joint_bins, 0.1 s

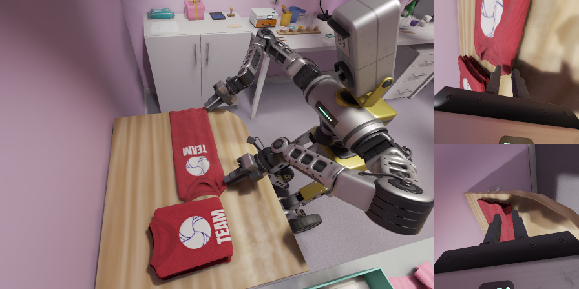R joints 120 75 -123 133 -134 62 -15, 468 -290 837, 75 -5 -67, -66 5 -75, 22. L joints 122 31 -125 123 -129 62 14, 495 99 835, 74 -6 -67, -67 5 -74, 22. Torso joints 223. Base. Camera 663 403 1455, -21 -59 -78, -96 28 5

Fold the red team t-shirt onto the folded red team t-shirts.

130 129 129 130 133 131 125 52 131 129 130 128 135 128 124 51 128 128 128 128
